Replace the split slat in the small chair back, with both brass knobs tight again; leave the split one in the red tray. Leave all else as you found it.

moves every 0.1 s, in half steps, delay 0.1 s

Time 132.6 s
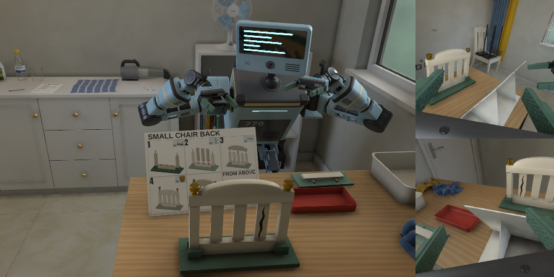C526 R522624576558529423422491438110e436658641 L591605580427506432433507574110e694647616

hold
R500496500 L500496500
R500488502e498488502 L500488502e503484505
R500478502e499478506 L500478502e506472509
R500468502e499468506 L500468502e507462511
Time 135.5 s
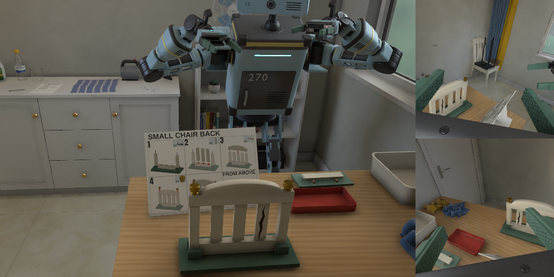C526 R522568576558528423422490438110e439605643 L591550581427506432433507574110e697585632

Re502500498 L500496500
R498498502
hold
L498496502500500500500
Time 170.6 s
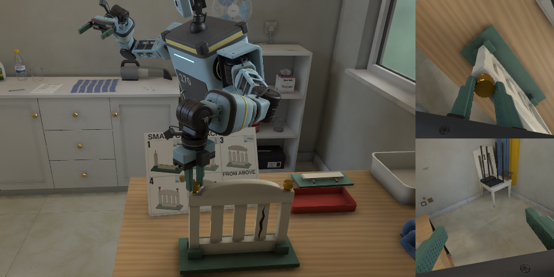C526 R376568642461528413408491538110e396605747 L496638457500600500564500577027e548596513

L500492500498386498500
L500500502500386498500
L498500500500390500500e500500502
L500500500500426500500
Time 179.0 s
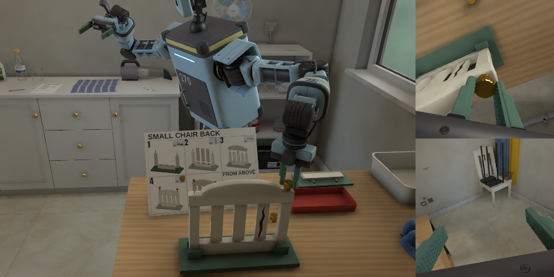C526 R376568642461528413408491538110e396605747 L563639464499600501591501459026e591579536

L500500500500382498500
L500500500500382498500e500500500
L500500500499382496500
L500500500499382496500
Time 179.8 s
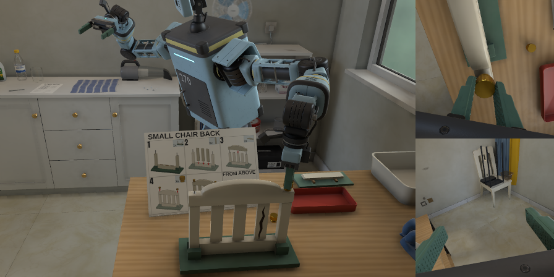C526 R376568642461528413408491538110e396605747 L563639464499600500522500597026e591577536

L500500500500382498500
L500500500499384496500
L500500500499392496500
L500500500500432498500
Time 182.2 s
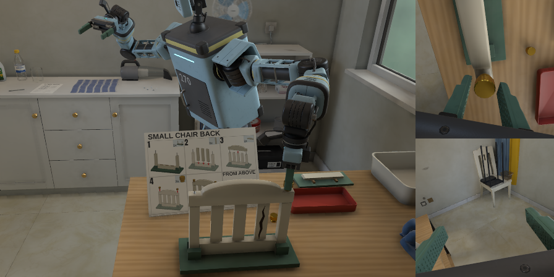C526 R376568642461528413408491538110e396605747 L563639464500600500536500593037e591577536

L500500500500616500500
L500500500502614500500
L500500500502614502500
L498500500502616502500e502510500
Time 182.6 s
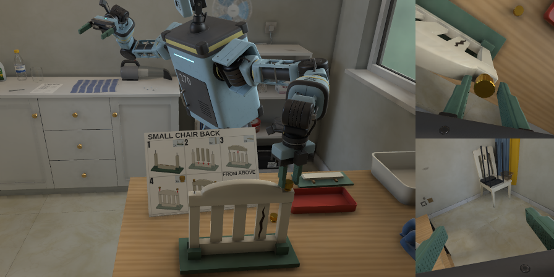C526 R376568642461528413408491538110e396605747 L563639464500600500595500533037e591578536

L500500500502616500500
L500500500502614500500
L500502500502614502500
L500500500500616502500
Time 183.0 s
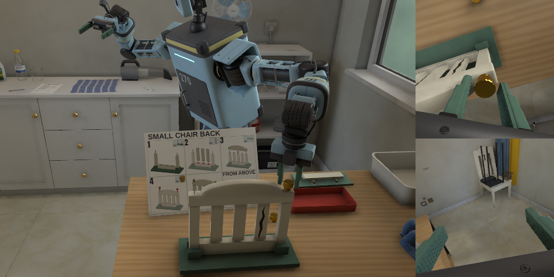C526 R376568642461528413408491538110e396605747 L563639464500600500586500449037e591579536

L500500500500616502500
L502500500500616500500
L500500500502618500500e500510500
L500500500502618500500
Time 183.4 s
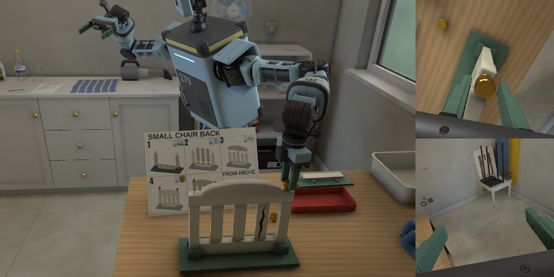C526 R376568642461528413408491538110e396605747 L563639464500600500517500401037e591579536

L500500500500616502500
L500498500500614502500
L500500500502616500500
L500502500502616500500
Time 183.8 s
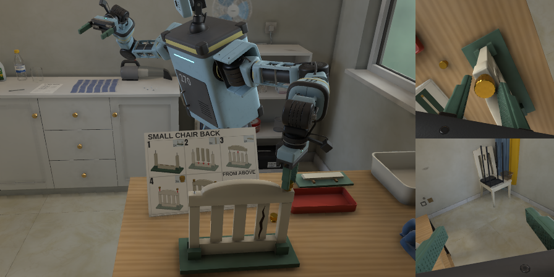C526 R376568642461528413408491538110e395605747 L563639464500600500435500424037e592581536

L500500500500616502500
L500500500500610502500
L500500500500582500500e502508500
L500500500500550500479
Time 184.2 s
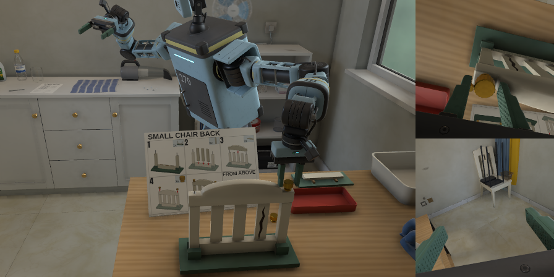C526 R376568642461528413408491538110e395605747 L563639464500600500400500499037e592581536

L500500500500522500500
hold
hold
L500500500500492500500
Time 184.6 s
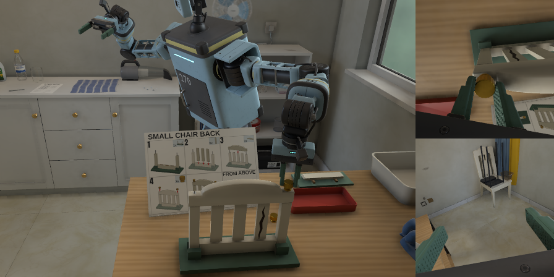C526 R376568642461528413408491538110e396605747 L563639464500600499402500521026e592582536

L500500500500452500500
L500500500500406500500
L500500500500386500500
L500500500500382498500
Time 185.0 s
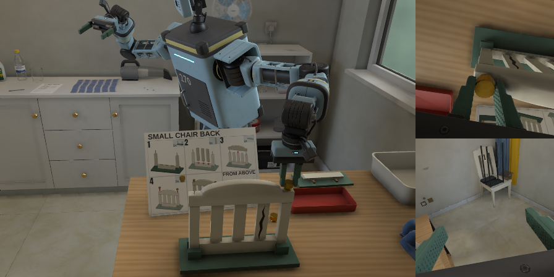C526 R376568642461528413408491538110e396605747 L563639464500600500401500485026e592581536

L500500500498380498500
L500500500498380498500e500500498
L500500500500382498500
L500500500500382498500
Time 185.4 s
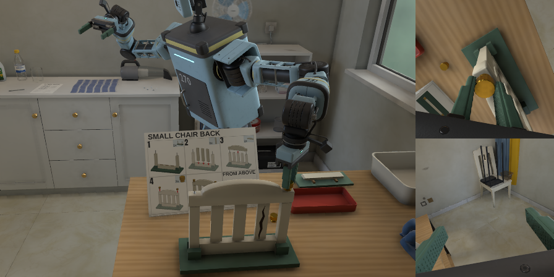C526 R376568642461528413408491538110e396605747 L563639464500600500449500414026e592580536

L500500500500380498500
L500500500500380498500
L500500500500382498500e500502500
L500500500500382498500
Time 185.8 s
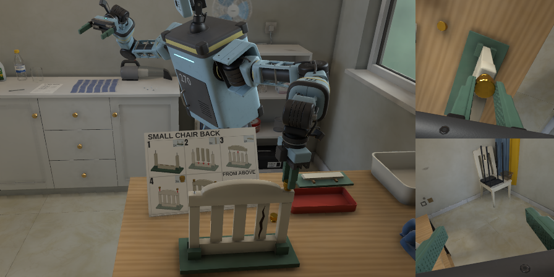C526 R376568642461528413408491538110e396605747 L563639464499600501535501406026e591579536

L500500500500382498500
L500500500498380498500
L500500500497380497500
L500500500499382496500
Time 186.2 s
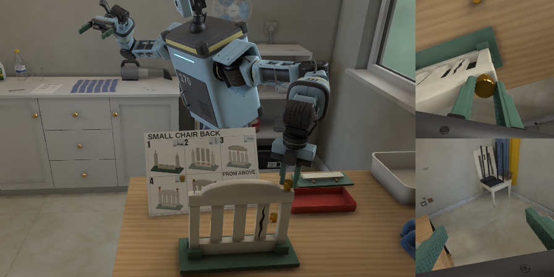C526 R376568642461528413408491538110e396605747 L563639464499600500595501469026e591579536

L500500500500382498500e500502500
L500500500500380498500
L500500500500382498500
L500500500499382496500
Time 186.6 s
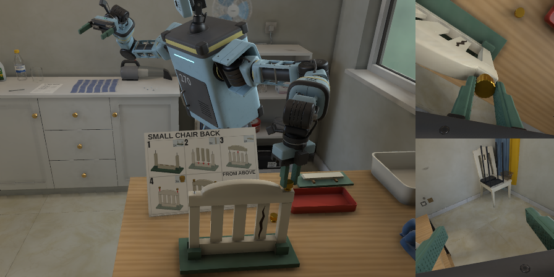C526 R376568642461528413408491538110e395605747 L563639464499600500584501554026e591578536

L500500500499380496500
L500500500500380498500
L500500500500382498500e500500500
L500500500500382498500
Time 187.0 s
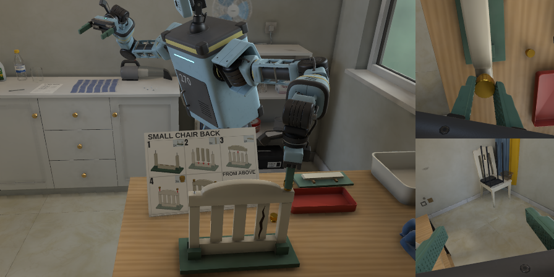C526 R376568642461528413408491538110e395605747 L563639464499600500510500599026e591577536

L500498500498382498500
L500498500498390498500
L500500500500430498500
L500500500500474498500
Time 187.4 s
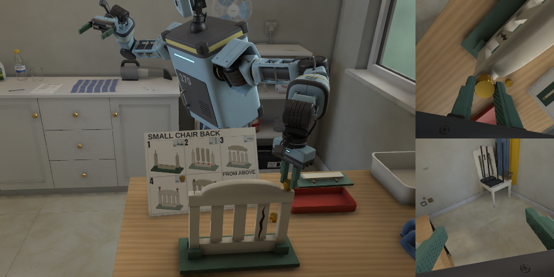C526 R376568642461528413408491538110e396605747 L563639464499600500431499573026e591576536

hold
hold
L500500500500500498511
hold
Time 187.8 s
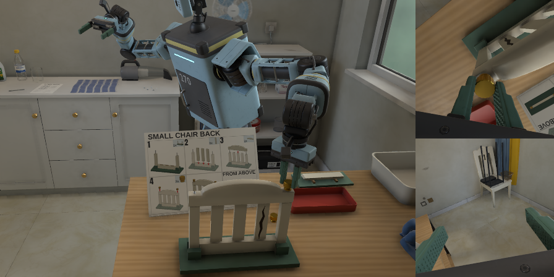C526 R376568642461528413408491538110e396605747 L563639464499600500423499564026e591576536

hold
hold
L500500500500508500500
L500500500500548500500
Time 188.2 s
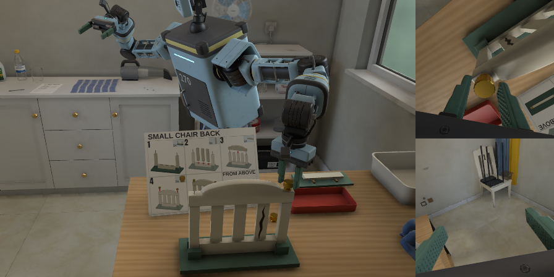C526 R376568642461528413408491538110e396605747 L563639464500600500423500564037e590576536

L500500500500592500500
L500500500500612502500
L500500500502616502500
L500500500502616500500e502512500
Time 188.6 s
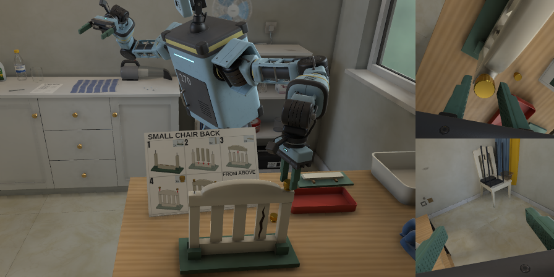C526 R376568642461528413408491538110e396605747 L563639464500600500470500595037e591576536

L500500500500616500500
L500500500502618502500
L500500500502618502500
L498500500502616500500
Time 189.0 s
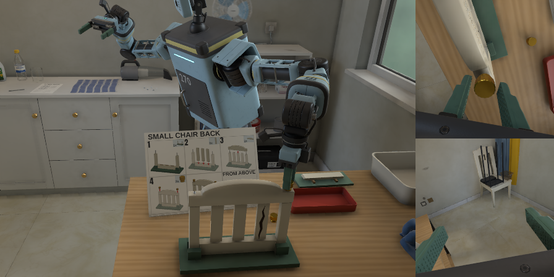C526 R376568642461528413408491538110e396605747 L563639464500600500554500584037e591578536

L500500500500616500500
L500500500500616502500
L500500500502616502500
L500500500502616500500e502514500
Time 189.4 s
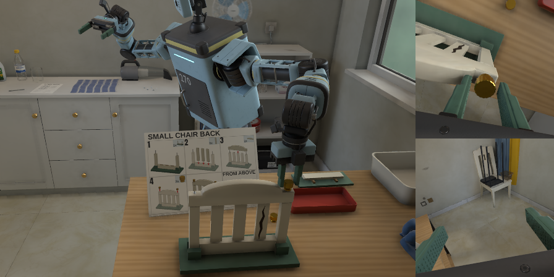C526 R376568642461528413408491538110e396605747 L563639464499600500599501513037e591578536

L500500500502614500500
L500500500502616500500
L500500500502616502500
L500500500500616502500
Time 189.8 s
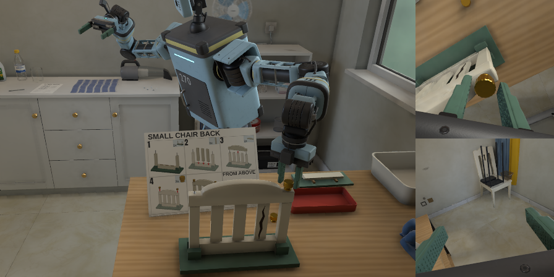C526 R376568642461528413408491538110e396605747 L563639464500600500574500432037e591580536

L500500500500616502500
L502500500500616500500
L500500500502616500500
L500500500502616500500
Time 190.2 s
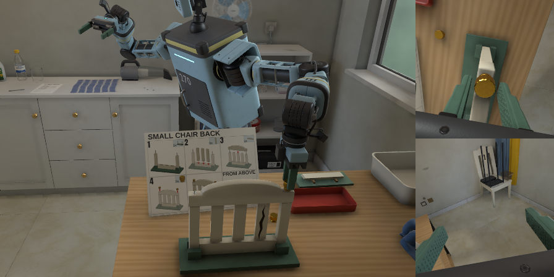C526 R376568642461528413408491538110e396605747 L563639464500600500495500400037e591580536

L500500500500616502500
L500500500500616502500e502506500
L500500500500616500500
L500500500500618500500
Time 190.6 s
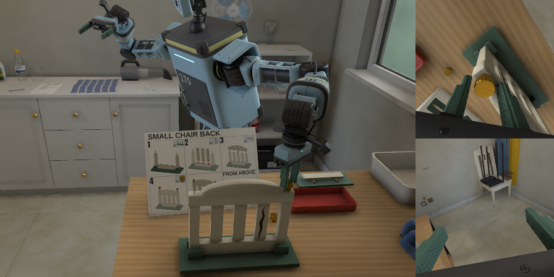C526 R376568642461528413408491538110e396605747 L563639464500600500421500439037e592581536

L502500500502610500500
L500500500502582500500
L500500500500548500479
L500500500500522500500
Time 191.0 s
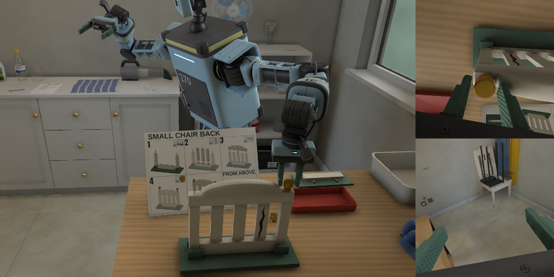C526 R376568642461528413408491538110e396605747 L563639464501600500401501512037e592581536

hold
hold
L500500500500492500500
L500500500500450500500e500506500
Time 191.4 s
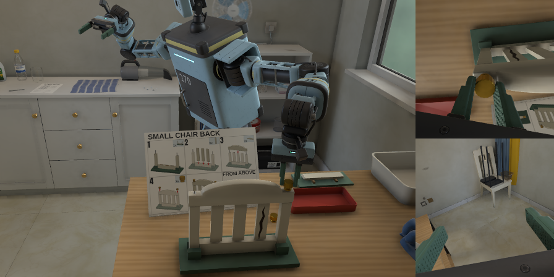C526 R376568642461528413408491538110e396605747 L563639464501600500402501521026e592581536

L500500500500406500500
L500500500498386500500
L500500500498380498500
L500500500498380498500
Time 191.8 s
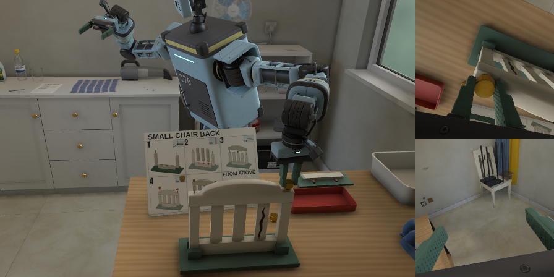C526 R376568642461528413408491538110e395605747 L563639464500600500407500464026e592581536

L500500500498380498500
L500500500500382498500e500502500
L500500500500382498500
L500500500500380498500
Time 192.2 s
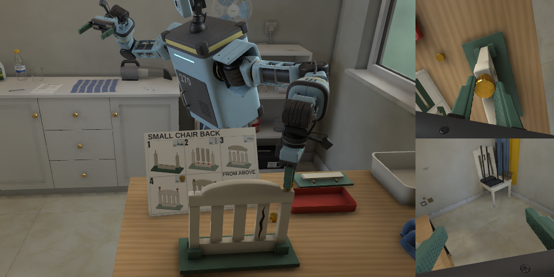C526 R376568642461528413408491538110e396605747 L563639464500600500469500405026e592580536

L500500500498380498500
L500500500498382498500
L500500500498382498500
L500500500498382498500e500500498
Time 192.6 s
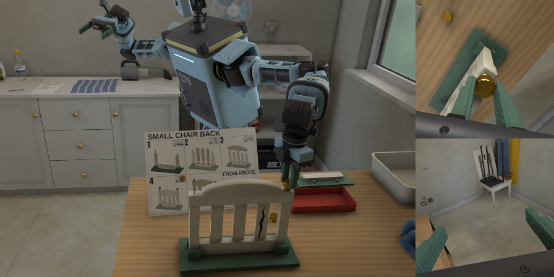C526 R376568642461528413408491538110e396605747 L563639464500600500555501417026e591579536

L500500500498380498500
L500500500498380498500
L500500500498382498500
L500500500500382498500
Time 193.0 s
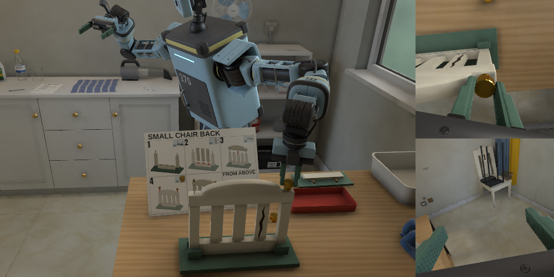C526 R376568642461528413408491538110e396605747 L563639464499600500600501490026e591579536

L500500500500382498500e500500500
L500500500499380496500
L500500500499382496500
L500498500500382498500
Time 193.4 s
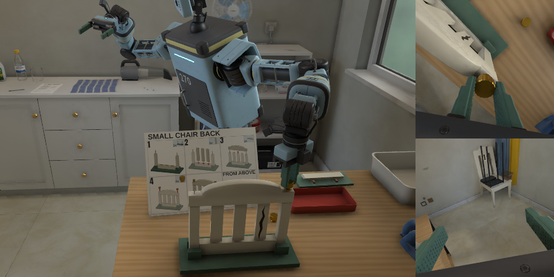C526 R376568642461528413408491538110e396605747 L563639464499600500570501572026e591578536

L500498500500380498500
L500498500500382498500e500500500
L500498500498380498500
L500498500498380498500
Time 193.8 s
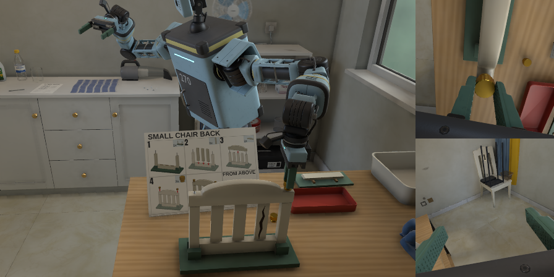C526 R376568642461528413408491538110e396605747 L563639464499600500489500599026e591577536

L500498500500390498500
L500498500500432498500
L500498500500476498500
hold
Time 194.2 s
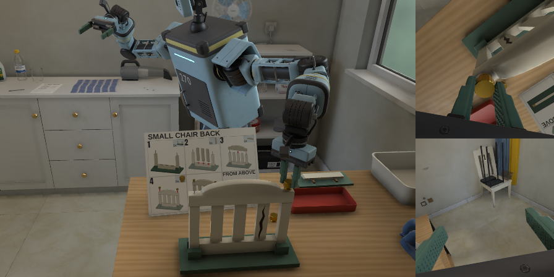C526 R376568642461528413408491538110e396605747 L563639464499600500425499566026e591576536

hold
L500498500500500498511
hold
hold
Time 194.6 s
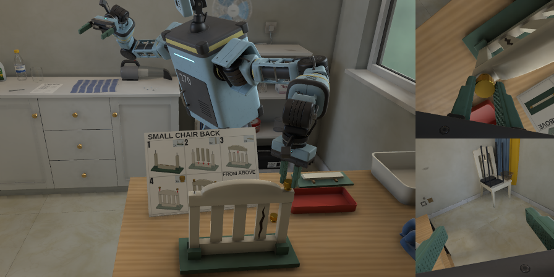C526 R376568642461528413408491538110e396605747 L563639464500600500423500564026e591576536

hold
L500502500500508500500
L500502500500548500500
L500500500500592500500
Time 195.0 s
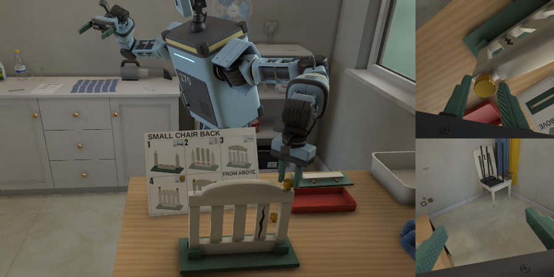C526 R376568642461528413408491538110e396605747 L563639464500600500425500566037e591576536

L500500500500612502500
L500500500502616502500
L500500500502616500500e502512500
L500500500502616500500
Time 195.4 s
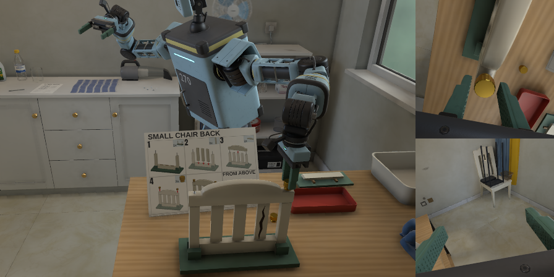C526 R376568642461528413408491538110e396605747 L563639464500600500491500600037e591576536

L500500500502616502500
R500500500 L500500500500616502500
L498500500500616502500
L500500500502616500500
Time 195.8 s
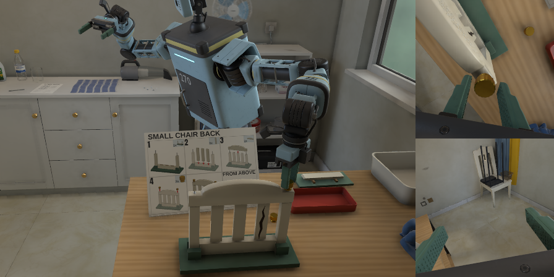C526 R376568642461528413408491538110e396605747 L563639464499600500571501571037e591578536

L500500500502616500500
L500500500502616502500e502512502
L500500500502616502500
L500502500500616500500
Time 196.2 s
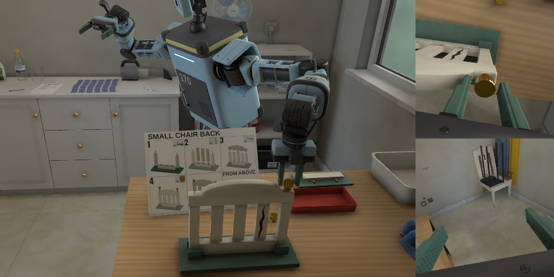C526 R376568642461528413408491538110e396605747 L563639464500600500600500491037e591579536

L500500500500614500500
L500500500502616500500
L500500500502616502500
L500500500500616502500
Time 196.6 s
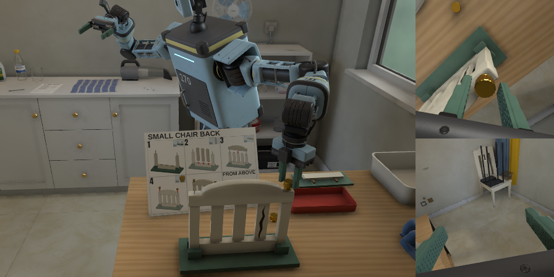C526 R376568642461528413408491538110e396605747 L563639464500600500557500418037e591580536

L500500500500616500500
L500500500500616500500
L500500500502614502500e500508498
L500500500502614500500
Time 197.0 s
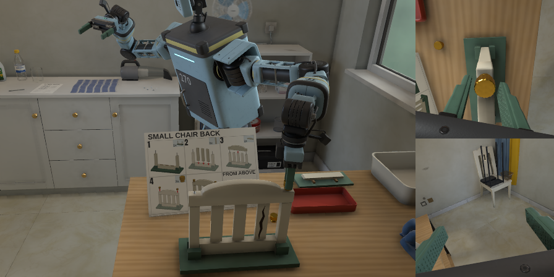C526 R376568642461528413408491538110e396605747 L563639464500600500474500403037e592580536

L500500500500616500500
L502500500500618500500
L500500500502616502500
L500500500502610502500
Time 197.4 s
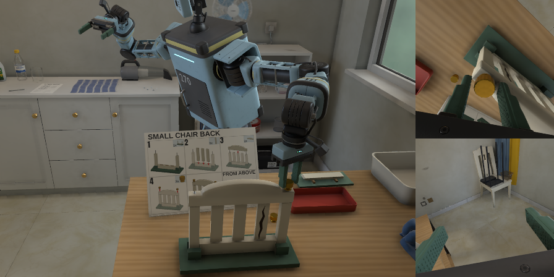C526 R376568642461528413408491538110e396605747 L563639464500600500410500457037e592580536

L500500500500582500500e502508500
L500500500500550500479
L500500500500524500500
L500500500
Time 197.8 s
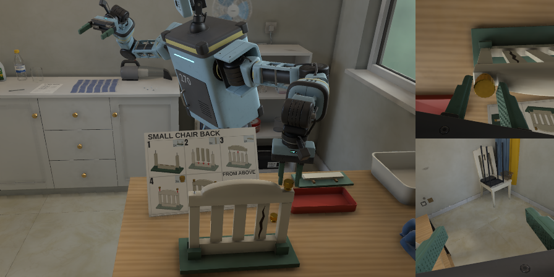C526 R376568642461528413408491538110e396605747 L563639464500600500402500518028e592582536

hold
L500500500500490500500
L500500500500450500500
L500500500500406500500
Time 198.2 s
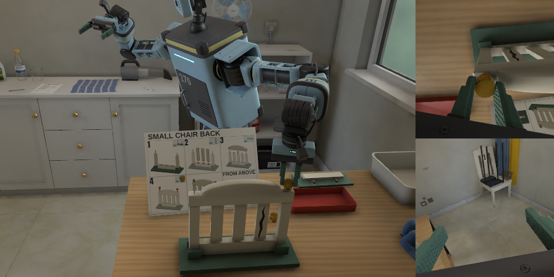C526 R376568642461528413408491538110e396605747 L563639464500600500402500519026e592582536

L500500500498386498500
L500500500498382498500
L500500500498380498500
L500500500500380498500e500502500
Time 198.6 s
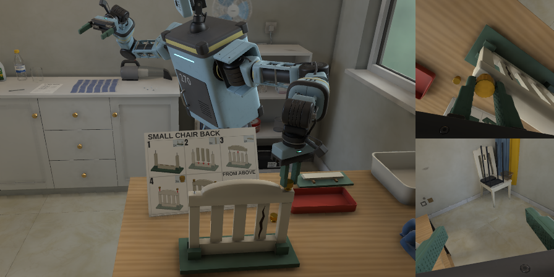C526 R376568642461528413408491538110e396605747 L563639464500600500417500445026e592581536

L500500500500382498500
L500500500500382498500
L500500500500380498500
L500500500500382498500
